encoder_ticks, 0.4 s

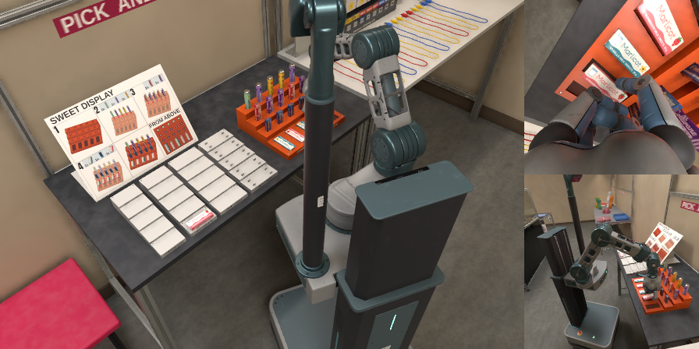R joints 71 -77 27 98 -1 49 -17, 544 -103 906, 10 3 -100, 90 42 10, 0, tips 0 23 127, 22 0 160, 0 -18 94, -22 0 160. Torso joints 574. Base. Camera -615 425 1875, 68 -18 -71, -31 -95 -6
2855,1169,2360,3161,2031,2607,1852,0,0,23,127,22,0,160,0,-18,94,-22,0,160,574,0,0,2048

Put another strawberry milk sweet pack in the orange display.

2872,1155,2354,3184,2025,2572,1855,0,0,28,121,5,0,152,0,-23,94,-4,0,152,574,0,0,2048
